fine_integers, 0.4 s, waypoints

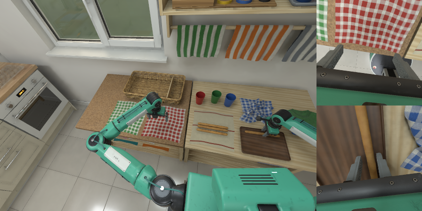R 590 -327 37, 0 0 -100, 100 2 0, 32. L 495 390 185, 0 0 -100, 0 -100 0, 110. Base. Camera 19 180 1038, 55 22 -80, 23 -97 -11
58969,-32701,3698,22008,22377,53,3158,49488,39023,18548,31402,3,-31,11000,0,0,0

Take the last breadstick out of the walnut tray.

58967,-32696,2126,21998,22368,67,3158,49504,39019,18538,31405,2,-17,11000,-24,54,1
